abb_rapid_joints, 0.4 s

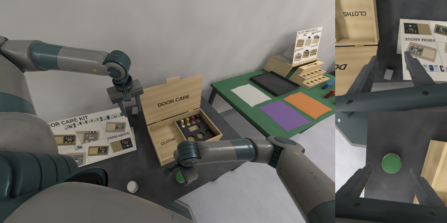R joints 61 10 -100 127 -122 96 -17, 311 27 87, 0 0 -100, 71 71 0, 84. L joints 110 67 -109 139 -93 88 -57, 432 345 309, 9 11 -99, -79 61 -1, 61. Torso joints 828. Base. Head 22 48. Camera 128 32 752, 62 25 -75, 38 -93 0
T_ROB_R: MoveAbsJ [61.1,10.2,-100.3,127.2,-121.8,95.7,-16.9], vmax, fine, tool0;
T_ROB_R: g_MoveTo 84.2;
T_ROB_L: MoveAbsJ [110.2,66.5,-109.4,138.6,-92.6,87.7,-56.9], vmax, fine, tool0;
T_ROB_L: g_MoveTo 60.9;
Set_torso [828.2];
Set_base [0.0,0.0,0.0];
Set_head [22.0,48.0];

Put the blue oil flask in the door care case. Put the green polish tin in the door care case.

T_ROB_R: MoveAbsJ [61.1,10.3,-100.3,127.0,-121.9,95.5,-17.1], vmax, fine, tool0;
T_ROB_L: MoveAbsJ [111.6,77.0,-108.5,139.0,-92.4,91.5,-65.6], vmax, fine, tool0;
Set_base [-0.1,0.1,0.0];
